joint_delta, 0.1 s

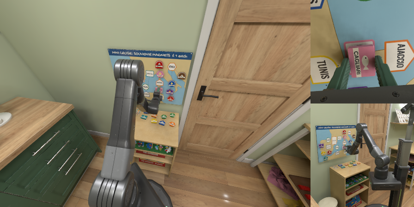R joints 49 53 94 2 -58 -91, 460 -570 246, 63 -77 3, -2 2 100, 41. Torso joints 451. Base. Head -40 40. Camera -104 -58 742, 59 -49 -64, -64 -77 0

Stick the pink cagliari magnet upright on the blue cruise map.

R500510493499481501515 B500500500
